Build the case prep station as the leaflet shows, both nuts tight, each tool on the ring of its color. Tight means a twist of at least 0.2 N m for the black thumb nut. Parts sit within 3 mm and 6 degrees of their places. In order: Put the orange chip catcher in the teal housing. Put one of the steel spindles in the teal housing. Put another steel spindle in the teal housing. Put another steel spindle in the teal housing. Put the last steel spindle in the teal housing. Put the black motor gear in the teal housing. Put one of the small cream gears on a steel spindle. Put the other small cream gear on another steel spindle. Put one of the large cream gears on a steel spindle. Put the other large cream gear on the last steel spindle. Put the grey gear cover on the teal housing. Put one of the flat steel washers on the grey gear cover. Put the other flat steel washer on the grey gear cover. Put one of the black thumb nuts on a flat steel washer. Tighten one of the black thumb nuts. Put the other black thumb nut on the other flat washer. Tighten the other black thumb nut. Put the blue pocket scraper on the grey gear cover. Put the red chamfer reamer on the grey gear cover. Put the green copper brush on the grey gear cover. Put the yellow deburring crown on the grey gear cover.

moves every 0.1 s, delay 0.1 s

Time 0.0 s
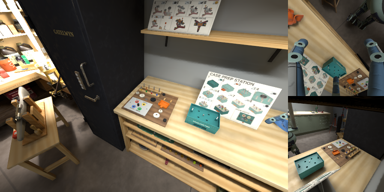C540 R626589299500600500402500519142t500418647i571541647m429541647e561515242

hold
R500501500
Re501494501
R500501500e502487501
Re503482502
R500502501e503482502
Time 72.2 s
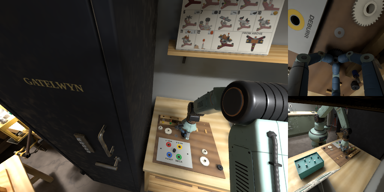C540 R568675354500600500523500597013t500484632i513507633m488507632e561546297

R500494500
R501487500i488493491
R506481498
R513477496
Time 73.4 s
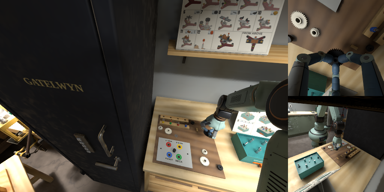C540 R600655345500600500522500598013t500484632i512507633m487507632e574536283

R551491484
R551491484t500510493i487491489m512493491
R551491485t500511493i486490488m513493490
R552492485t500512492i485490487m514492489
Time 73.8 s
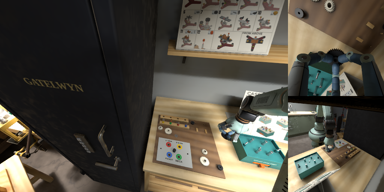C540 R623650338499600500522500598013t500484632i512507633m487507632e584537280

R552493485t500512491i484489486m515491488
R551495484
R551498484
R550502485500499499500
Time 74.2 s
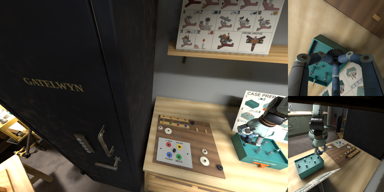C540 R645647331499600500522500598013t500484632i512507633m487507632e594540277

R544510487
R534517490
R519520494
R506518498
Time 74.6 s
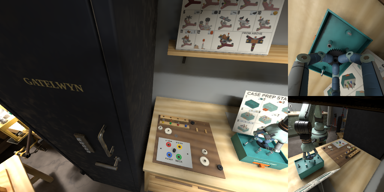C540 R664651326500600500521500598013t500484632i512507633m487507632e605549277

R501511500
hold
hold
hold
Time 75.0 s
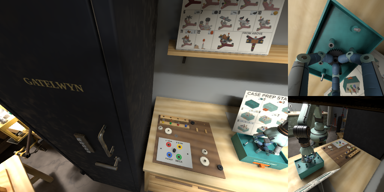C540 R666656325500600500521500598013t500484632i512507633m487507632e607551277

R499500500499500500500
R499501501
R500503501
R500503500
R500503500
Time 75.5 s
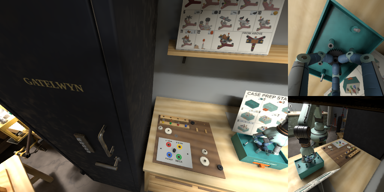C540 R666657326500600499521501598013t500484632i512507633m487507632e607552278

R500503500i484488485
R500505500
R500506500
R500508500
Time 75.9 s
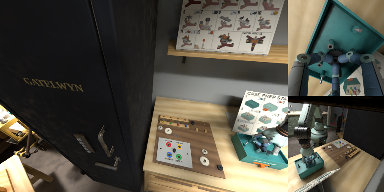C540 R666659326500600499521501598013t500484632i512507633m487507632e608553278

R500508500
hold
R499503500
hold
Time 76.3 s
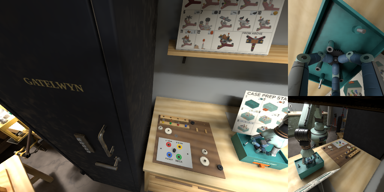C540 R666661326500600499521501598013t500484632i512507633m487507632e608554279

R500501500
Rt500510494i488490490m512493492
Rt500503498i496496497m504498497
Rt500499500i501500500m499500500
Rt500496500i503502500m497502500
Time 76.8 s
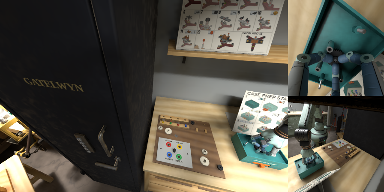C540 R666661326500600500521500598013t500484632i512507633m487507632e608554279

hold
hold
R500499501t500500499
R500492501t500501500i501501500m499501500
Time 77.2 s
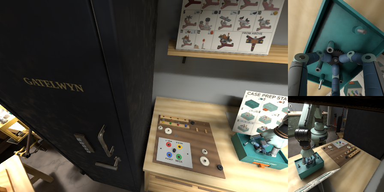C540 R666662326500600499521501598019t500480632i515509633m485507632e608554279

R498484501
R489479500m499501500
R478478500500501500500i501501500
R466484500500505500500i501500500m500501500
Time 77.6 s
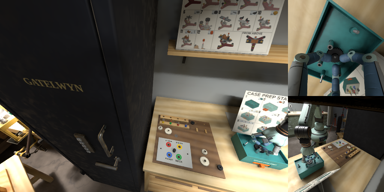C540 R663655326500600499522500598020t500481632i515509633m484508632e603548277

R457491500500509500500
R451498500500512500500
R449502499500514501500
R448505499500514501500
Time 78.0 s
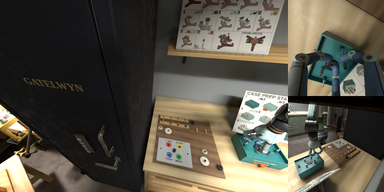C540 R644652325501600500535500593021t500481632i516509633m484509632e592537275

R448506500500513501500
R448508500500513501500
R448509500500513500500
R450510500500513500500
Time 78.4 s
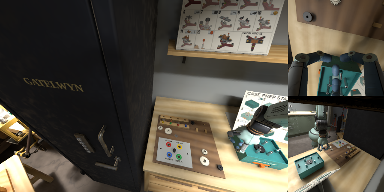C540 R621655325501600500554500584021t500481632i516509633m484509632e581532274

R451510500500514501500
R456511500500513501500
R462511500500510501500
R467514500500506501500
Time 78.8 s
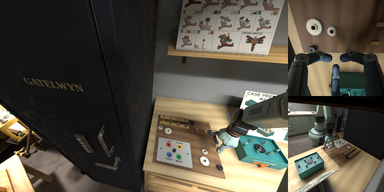C540 R603659325501600500568500574021t500481632i516509633m484509632e575530275

R471517500
R481518500
R492516500
R499511500
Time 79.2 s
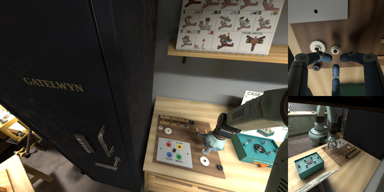C540 R591665324500600499571500570021t500481632i516509633m484509632e571531279

hold
hold
hold
R500500500500502500500t500496500i504502500m496502500
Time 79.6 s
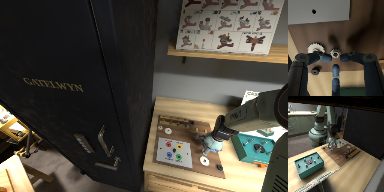C540 R590668324500600500571500570021t500481632i516509633m484509632e572533281

R500501500500504500500
R500502500500506500500
R500502500500507500500
R500502500500507500500
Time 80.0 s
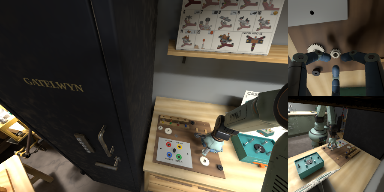C540 R590669324500600500575500566028t500478632i520511633m481511632e572533281

R500503499500507500500
R500506499500505500500
R500508500500504500500
R500511500
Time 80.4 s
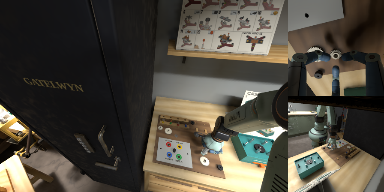C540 R590670324500600499581500559029t500477632i520511633m480511632e572534282

R500512500
R500508500
hold
hold
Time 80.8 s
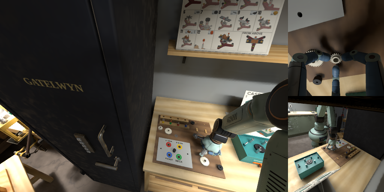C540 R590675324500600499582501557029t500477632i520511633m480511632e574537284

Rt500505500i495498500m504498500
hold
Rt500505500i495498500m504498500
Rt500504500i496497500m504498500
Ri496497500m504498500
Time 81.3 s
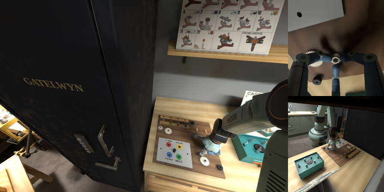C540 R590675324500600500582500557021t500482632i516510633m483509632e574537284

Rt500503500i496497500m504498500
Rt500504500i495497500m504498500
Rt500501499i497498498m502499499
Rt500502498i495497496m505497497
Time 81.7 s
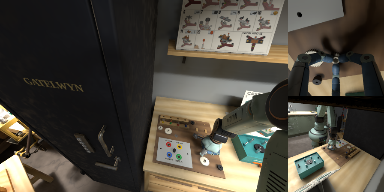C540 R590674324500600500582500557014t500485633i513507634m486508633e574536284

hold
Rm504498497
Rt500503498m505498497
Rt500504497i495497496m506497496
R500500500i494496496
R500495500t500505497i493496495m507496495
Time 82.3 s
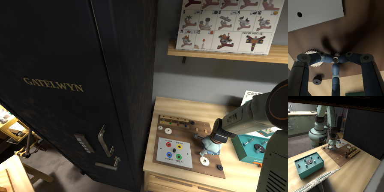C540 R590674324500600500582500557013t500484632i512507633m487507632e574536284

R501488500
R507483499t500506496i492495494m508495494
R515481498
R525481497501501499500t500507496i491494493m510495493
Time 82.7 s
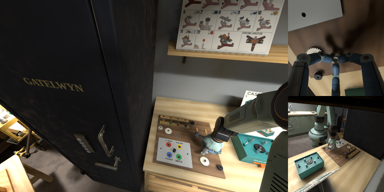C540 R592670324500600500582500557013t500484632i512507633m487507632e573534281

R533483496501501498500
R539483495502501497500t500508495i489493492m511494492
R543484495504502495500t500509494i489493491m512493491
R546484494504503494500
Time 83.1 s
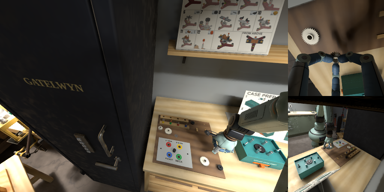C540 R605662323502600502583497556013t500484632i512507633m487507632e576531275

R548484494504502494500t500510494i488492490m513493490
R549485494504502494500
R550486494504502495500
R550486494503502495500
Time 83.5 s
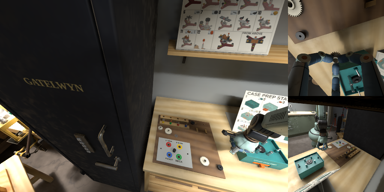C540 R626655321510599508584487553013t500485632i512507632m487507632e582529270

R550487494504502495500
R548488494504502494500
R546489494504502494500
R541492495504502495500
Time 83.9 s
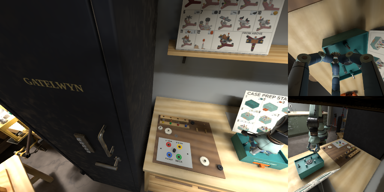C540 R648649319517598514584478549013t500485632i512507632m487507632e588530267

R535495496503502496500
R533499496502501497500
R531503496
R521509497
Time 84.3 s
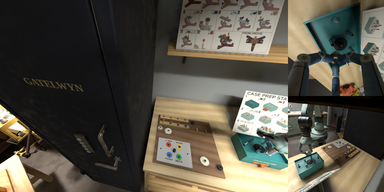C540 R665647317523596518584471546013t500485632i512507632m487507632e595533266

R509514499
R502510500
hold
hold
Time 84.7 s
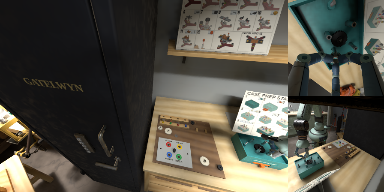C540 R670651316523596518584471546013t500485632i512507632m487507632e599537267

hold
R500501501499499500500
R500501501499498500500
R501501501498497501500
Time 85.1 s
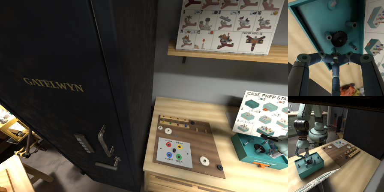C540 R670652316523596517583471548013t500485632i512507632m487507632e600537267

R501501501
R500503501499499501500
R500503501
R501502501
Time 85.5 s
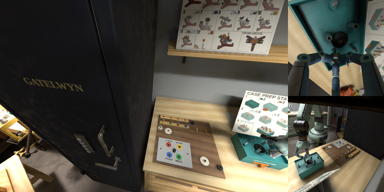C540 R670652317521596516583473550013t500485632i512507632m487507632e601538268

hold
R502500500t500510492i488491490m513492489
R502500501
R501501501499500502500
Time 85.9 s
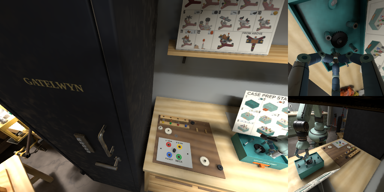C540 R671653317522596516583473550013t500485632i512507632m487507632e601539268

R500502501497500504500
R502503501493500508500
R502503501491500512500
R502502501494500509500
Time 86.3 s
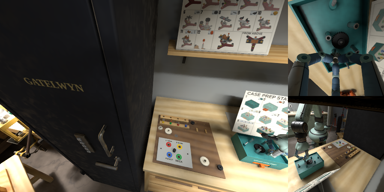C540 R671654317510599507585488552013t500484632i512507632m487507632e605544271

hold
hold
R499499500
hold
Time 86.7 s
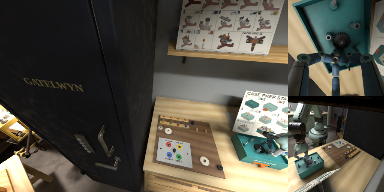C540 R671654317507600506585491552013t500484632i512507632m487507632e606546271

hold
R501500500498500503500
R501500500496500505500
R502501501495500506500
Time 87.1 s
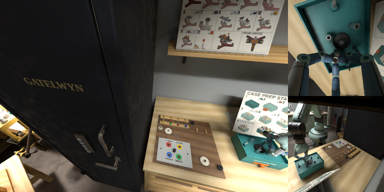C540 R671654317505600504585494552013t500484632i512507632m487507632e607546272

R501502501496500506500
R500506500497500504500
R500510500
R500513500
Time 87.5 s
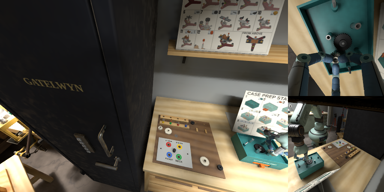C540 R671655317498600498585503552013t500484632i512507632m487507632e610551274

R500512500
R500511500
R500509500
R500505500
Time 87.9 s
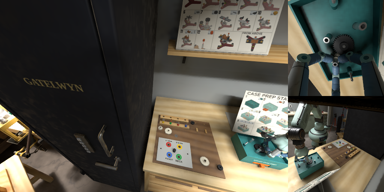C540 R671661317498600498585503552013t500484632i512507632m487507632e611554275

hold
Ri489491491
hold
Rt500508495i491493494m510493493
Rt500503498i497497498m504498498
Rt500499500i501501500m499501500
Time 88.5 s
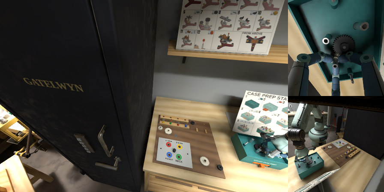C540 R672661317498600498585503552013t500484632i512507633m487507632e612554275

Rt500497500i503502500m497502500
Rt500496500
Rt500498500i504502500
Rt500499500
